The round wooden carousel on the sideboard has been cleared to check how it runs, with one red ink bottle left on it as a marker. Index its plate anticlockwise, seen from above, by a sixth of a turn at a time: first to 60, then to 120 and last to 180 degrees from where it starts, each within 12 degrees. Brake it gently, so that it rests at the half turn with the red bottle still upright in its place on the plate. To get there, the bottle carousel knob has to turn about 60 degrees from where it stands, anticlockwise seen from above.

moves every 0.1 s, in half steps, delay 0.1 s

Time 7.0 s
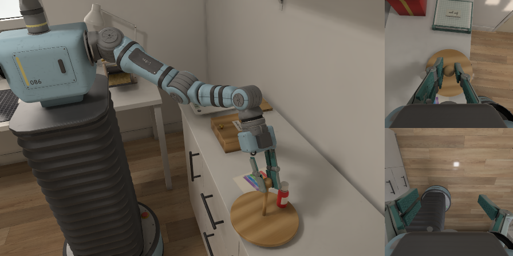C534 R355625337500600500403500476120e341587392 L540634384521584450407500462025e486596454

L500504500499468502500
L500504500500470500500
L500504500502470501500
L500504500501468503500
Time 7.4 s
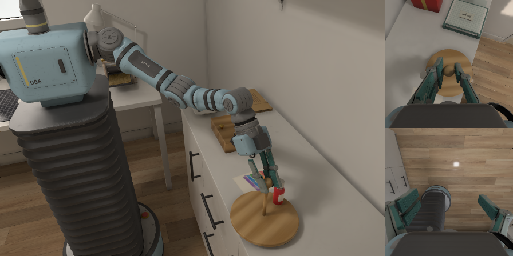C534 R355625337500600500403500475120e341587392 L540634384534584457420501440025e483600453

L500504500499468502497
L500504500499470502500
L500504500499470502500
L500504500499470502500
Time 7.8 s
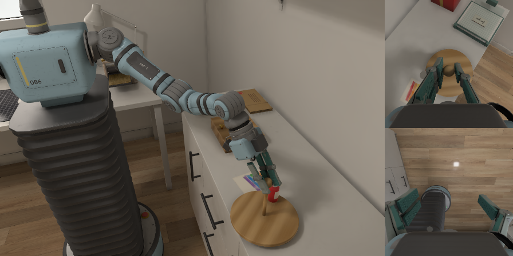C534 R355625337500600500403500475120e341587392 L540634384542584465435500424024e481601451

L500504500499470502500
L500504500500468500500
L498506499502468501500
L498506499501470503500
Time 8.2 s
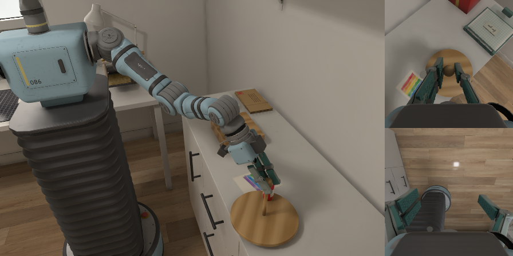C534 R355625337500600500403500476120e341587392 L540634384550583477457500410024e476600444

L498506499499472502500
L498506499499476502500
L498506499499482502500
L498506499499488502500
